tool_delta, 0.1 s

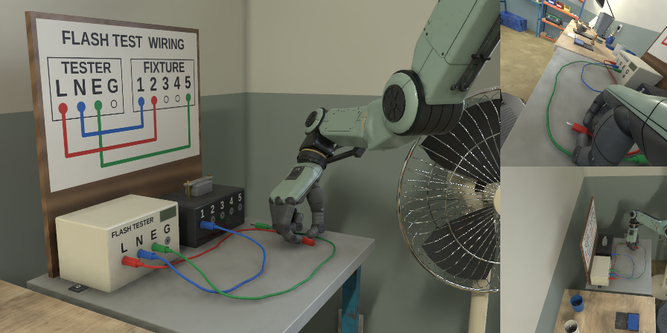R 109 353 961, 12 98 -15, -78 0 -63, 8, tips 22 37 128, 24 76 130, 8 52 90, -14 48 80. Base. Camera 1234, 0 20 98, 100 0 0

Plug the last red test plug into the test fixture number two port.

R500499500499500505499t500501499i500500500m499500500r500500500 B500500500
